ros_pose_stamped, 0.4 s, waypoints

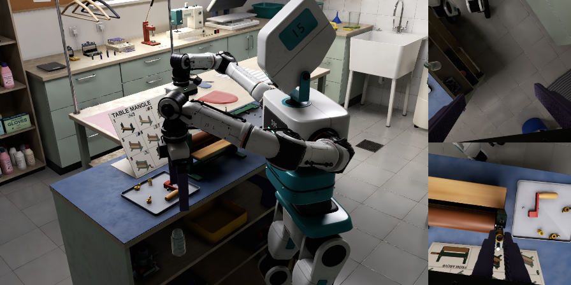R 407 -320 243, 0 1 -100, 87 49 0, 15. L 537 257 289, 0 0 -100, 0 100 0, 128. Base. Camera 693 1234 922, -23 -87 -44, -96 27 -2
right_pose: {position: {x: 0.4065, y: -0.3203, z: 0.2425}, orientation: {x: -0.504, y: -0.864, z: -0.003, w: 0.001}}
right_gripper: {position: 0.0146}
left_pose: {position: {x: 0.5373, y: 0.2571, z: 0.2892}, orientation: {x: 0.001, y: -1.000, z: 0.001, w: 0.000}}
left_gripper: {position: 0.1280}
base: {forward: 0.0000, left: 0.0000, turn_left: 0.000}

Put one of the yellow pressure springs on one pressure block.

right_pose: {position: {x: 0.4064, y: -0.3207, z: 0.2406}, orientation: {x: -0.501, y: -0.866, z: -0.003, w: 0.001}}
right_gripper: {position: 0.0000}
left_pose: {position: {x: 0.5372, y: 0.2572, z: 0.2893}, orientation: {x: 0.001, y: -1.000, z: 0.001, w: 0.000}}
